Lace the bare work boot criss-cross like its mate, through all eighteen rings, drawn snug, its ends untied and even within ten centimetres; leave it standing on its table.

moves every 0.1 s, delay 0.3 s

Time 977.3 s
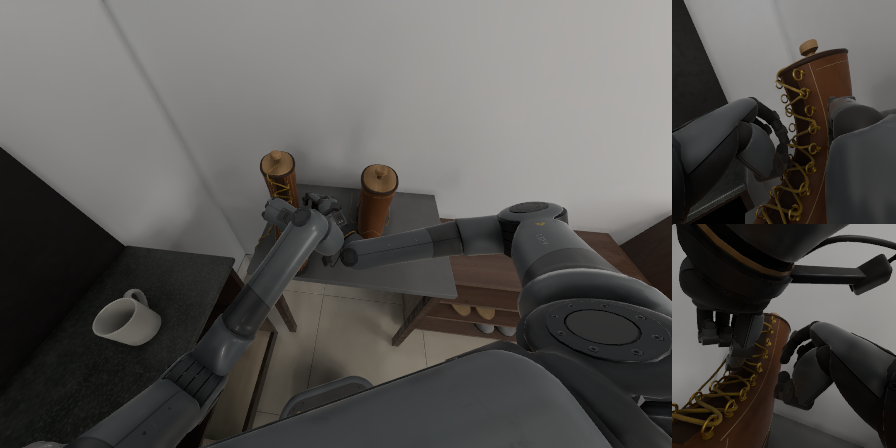C549 R479623371427535559501415552003t518533608i525560609m506544575r487540567e586579311 L457622363463576554578557474000t517460608i524450609m506455565r487458558e438616259

L504501503500502499500
L505502505500503499500
L505502506500503498500
L504502505501503498500
L503502503t501497498i500503498m500500501
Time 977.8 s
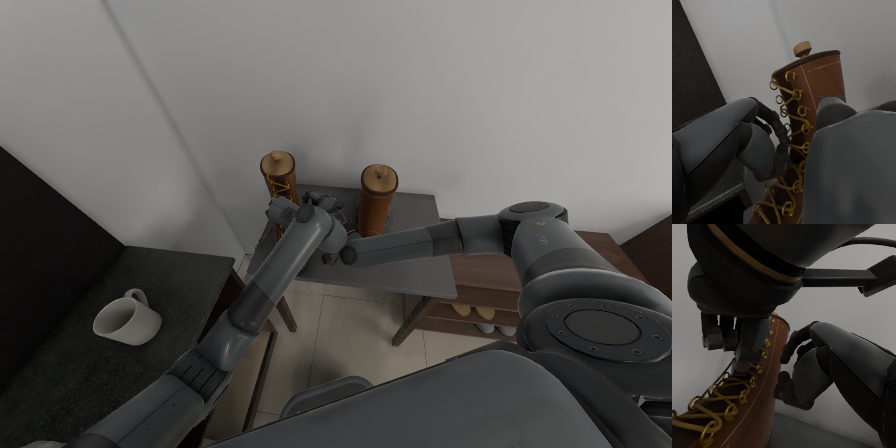C549 R479622371427536558501415553003t518533608i525560609m506544575r487540567e586579311 L460622365465576554578556472000t517460608i524450609m506455565r487458558e440615261

L501501501500502499500t501497499m500501502r500500501
L501500501m500501503r500500502
hold
Lm500500502r500501502
hold
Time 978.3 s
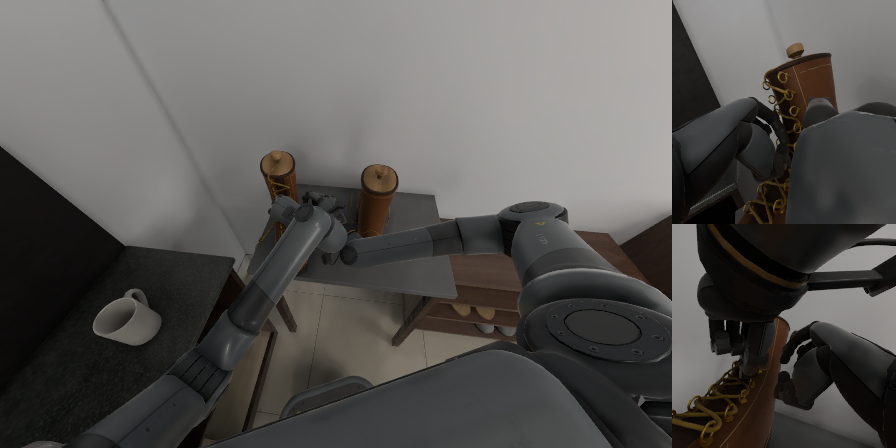C549 R479622371427536558501415553003t518533608i525560609m506544575r487540567e586578311 L461623366469577556578554469000t517460608i524450609m506456566r487458558e441615261

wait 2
Lt501497498
Rt500501500i500499500 Lt501496498i500504498m500500499r500499499
R497500500500501500500 Lm500500498
R493500499501502501500 Lr500499498
R488501499502502501500 Lm500500498
R485502501503502501500
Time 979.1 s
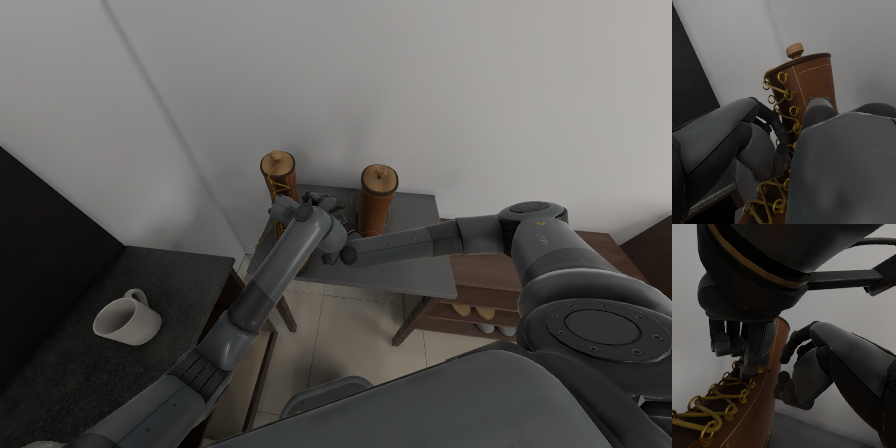C549 R479622371427536558501415553003t518533608i525560609m506544575r487540567e586579311 L462623367469577556578554469000t517460608i524450609m506456568r487459561e441615261

R486503503 Lr500500499
R490504504501501500500
R494502504
R497501503
hold
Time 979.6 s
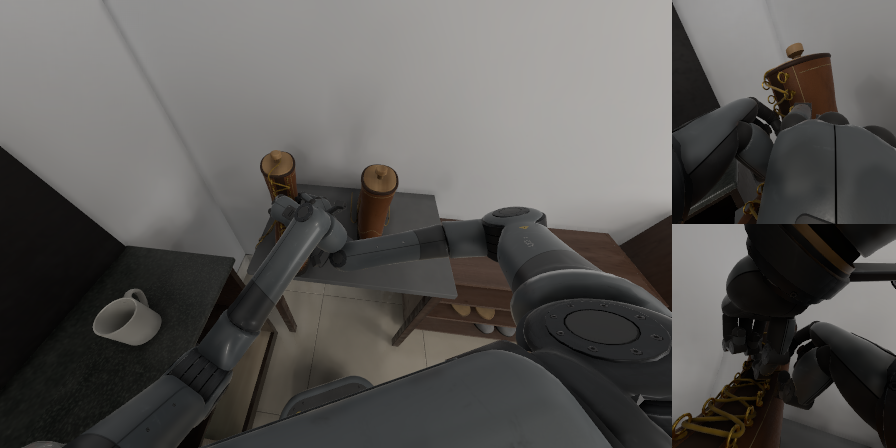C549 R473623372428533562504414550002t518533608i525559609m506544575r487540567e580583312 L462623367469577556578554469000t517460608i524450609m506456566r487458559e441615261

R499500501
Lm500499499
R500500500
hold
Rt500501500i500498500
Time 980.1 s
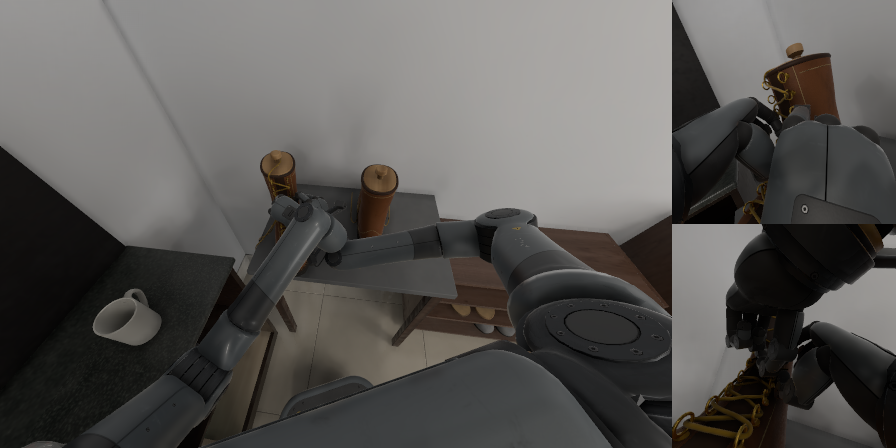C549 R471624373429532562504413550002t518533608i525559609m506544575r487540567e578584312 L462623367469577556578554469000t517460608i524450609m506456566r487458558e441615261

Rt500504500i500495500
hold
Rt500504500i500495500
Rt500504500i500495500
Ri500495499
Rt500504500i500494499
Rt500505499i500494498
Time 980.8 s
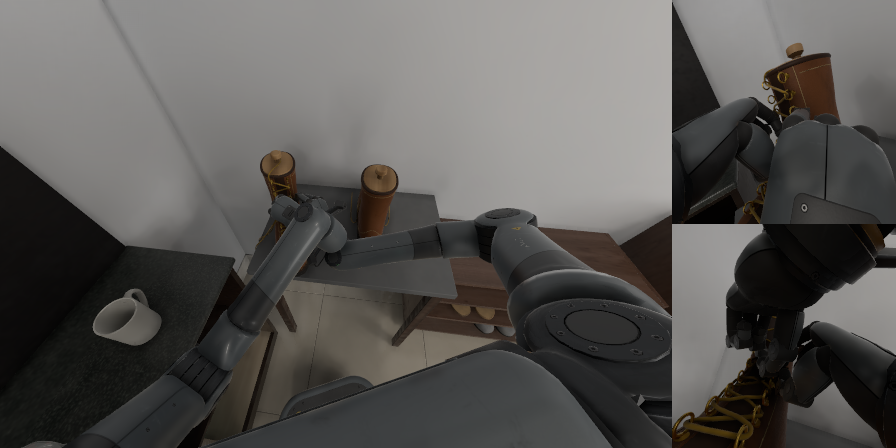C549 R471624373429532562504413550000t518537608i525554609m506544575r487540567e578584312 L462623367469577556578554469000t517460608i524450609m506455565r487458558e441615261

Rt500501499i500498499
Rt500503498i500496497m500500499r500500499
Rt500504498m500500497r500500497 Lt501497499i500502499m500501501r500500501
Lm500501502r500500502
Rm500500497r500500497 Lm500501503r500501502
Rm500500497r500500497
Lr500501501
Rr500501498 Lm500500501
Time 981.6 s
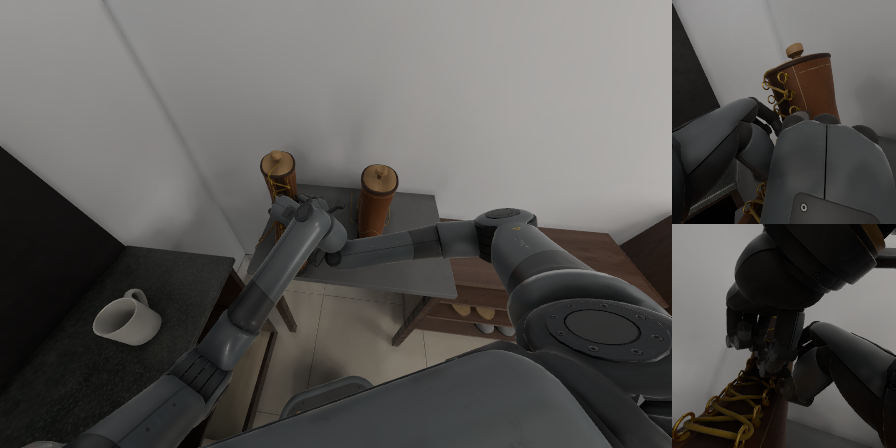C549 R471624373429532562504413550000t517539608i524551609m506544572r487540564e578584312 L462623367469577556578554469000t517461608i524450609m506456566r487458559e441615261

Li500503498
Lt501496498
Li500504498m500500499r500499499
Lt501497498i500503498
R501500500
R502500500m500500499 Lr500500501
R503500500 Lm500500501
R504500501
R504500502t500504498
Ri499495497m500500499r500500499
R503500502t500505498m500500498r500500498
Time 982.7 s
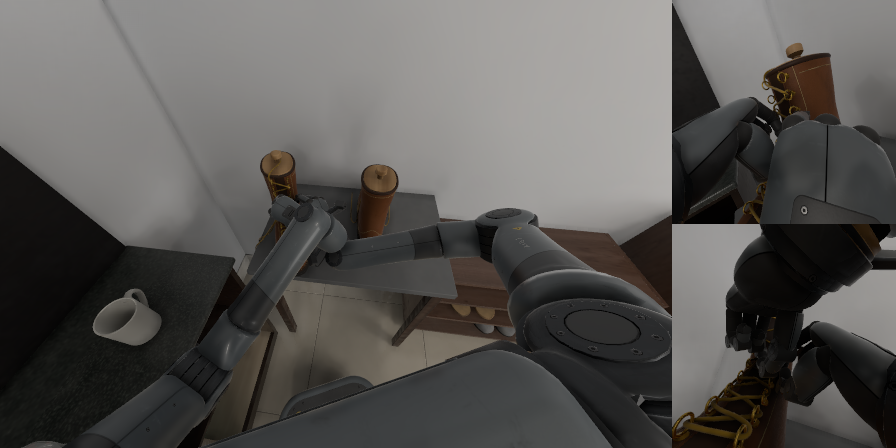C549 R472624373429532562504414550000t517539608i524551609m506544569r487541561e579584312 L462623367469577556578554469000t517461608i524451609m506456568r487458560e441615261

Rr500501498
Rm500500498r500501498
Lt501495498i500503498m500500499r500500499
Lm500500498
Lr500500498
Lm500499498
Rm500500499 Lt500496498i500501498m500500501r500501500
Lt500500499i500496499m500500505r500501504
Lt500504500i501492500m500501508r500501506
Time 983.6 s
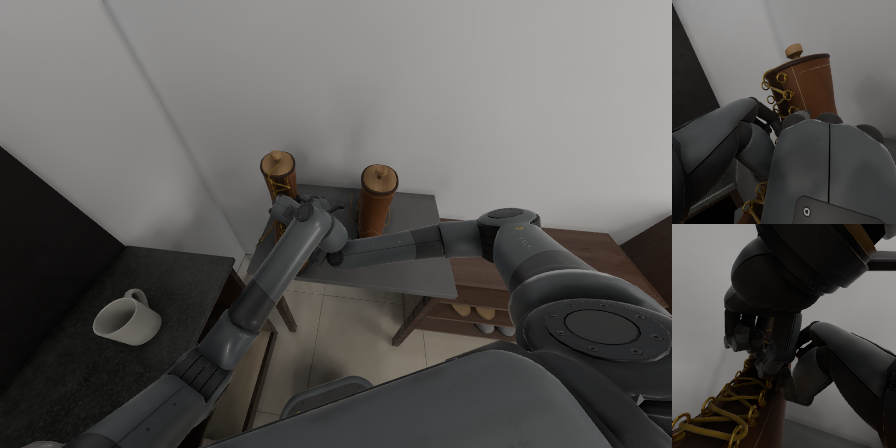C549 R472624373429532562504414550000t517539608i524550609m506544566r487542558e579584312 L462623367469577556578554469000t518461608i524451609m506456567r487458559e441615261

Li501492501m500500507r500500506
Lt500504500i501492502r500500504
Lt500502500i501492502
Lt500501500
Li501494501
R499501500 L497500501
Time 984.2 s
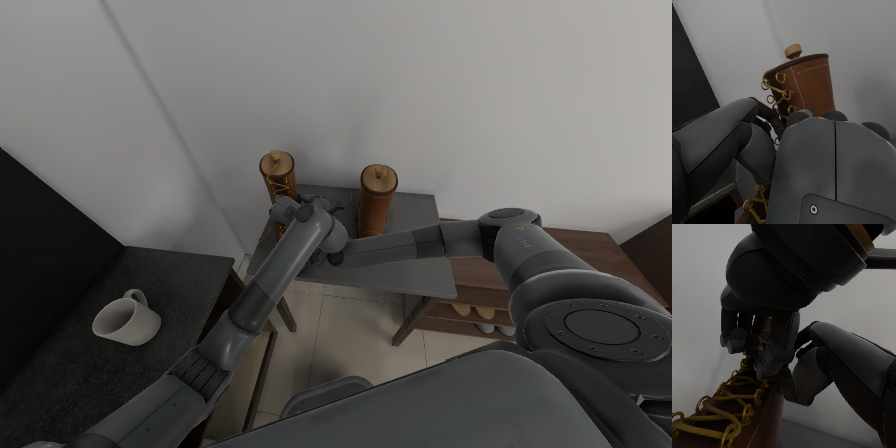C549 R473624373429532562504413550000t517539608i524550609m506544565r487542558e579584312 L462623366469577556578554469000t517465608i525445608m506456574r487459566e440615261

L497500500t500499500i500496501
R500500500 L499498498
L500496495t500501500i500495502
R503499499 L498493491t500502500
R507498499e505495500 L496492487i500499500
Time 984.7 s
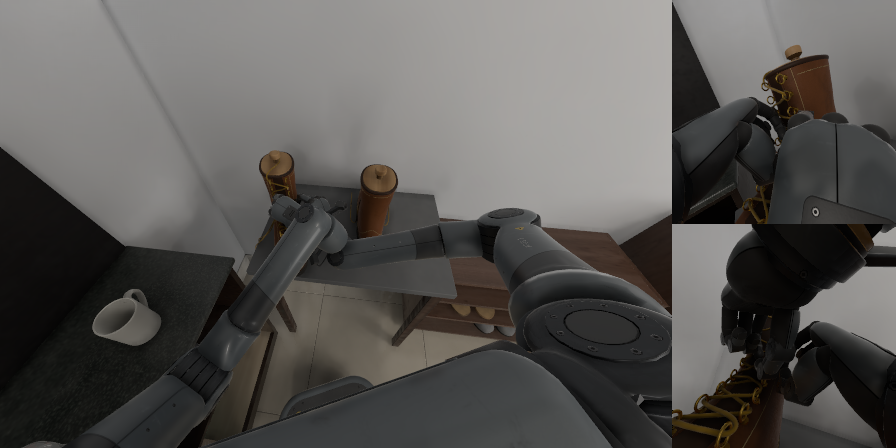C549 R473624373429532562504413550000t517539608i524550609m506544565r487542558e579584312 L462622366469576556578555469001t517466608i525440608m506456575r487460566e440616261

R512497499e508492500 L489495483i500503499e486504489
R515495500 L482500482
R514496500 L480502485i500503499
R512497500 L482503488
R508498501 L488503492
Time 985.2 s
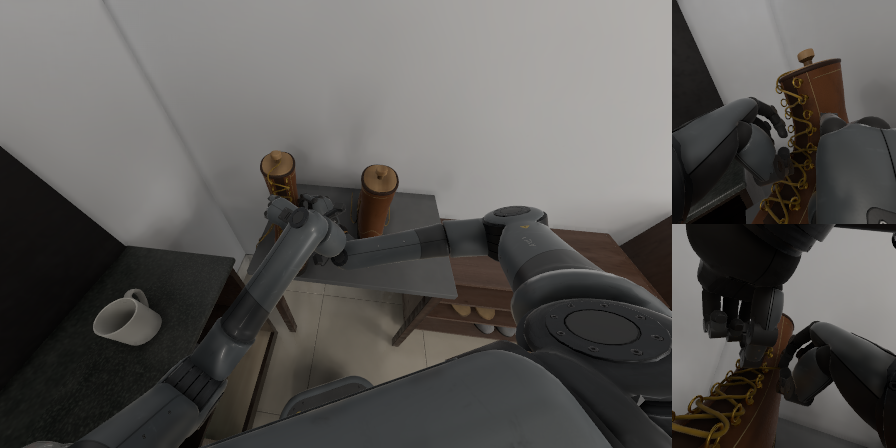C549 R476623373429532562504414550000t517539608i524550609m506544565r487542558e581582312 L460620360469577556578554469004t517467608i525437610m506456575r487460566e437617257

R504499501 L494501497
L498500499
hold
hold
hold
